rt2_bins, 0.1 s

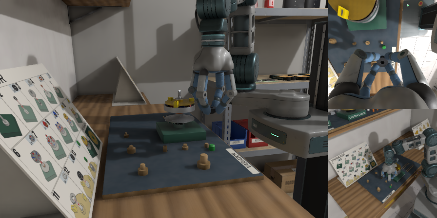R 417 129 1002, 0 0 -100, -63 77 0, 25, tips 0 -22 157, 21 0 157, 0 23 158, -23 0 158. Base. Camera 693 725 1154, -23 -94 -24, -97 24 -2

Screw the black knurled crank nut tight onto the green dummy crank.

0 133 111 138 129 128 154 239 128 128 128 128 128 128 128 128 128 128 128 128 128 128 128
